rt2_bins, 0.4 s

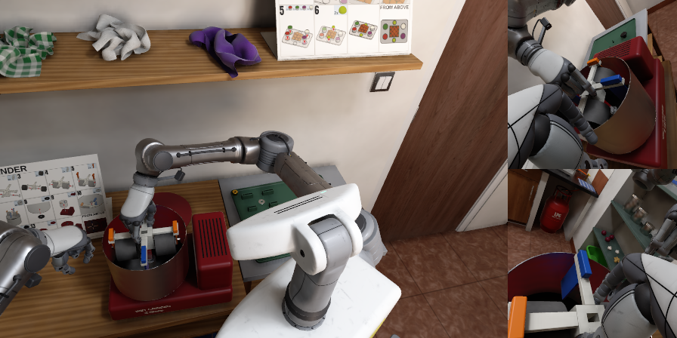R 569 13 1075, -4 1 -100, -41 91 2, 20, tips 15 26 133, 17 74 135, 7 49 67, -11 46 60. L 553 196 1127, 9 1 -100, -13 99 0, 10, tips 15 -32 134, 16 -70 136, 7 -46 80, -11 -43 71. Base. Camera -50 270 1915, 49 -55 -67, -69 -72 7

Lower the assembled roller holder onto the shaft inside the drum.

0 127 128 106 128 128 128 244 128 128 128 128 128 128 128 128 128 128 128 128 128 128 128 128 128 128 229 128 128 128 128 128 128 128 128 128 128 128 128 128 128 128
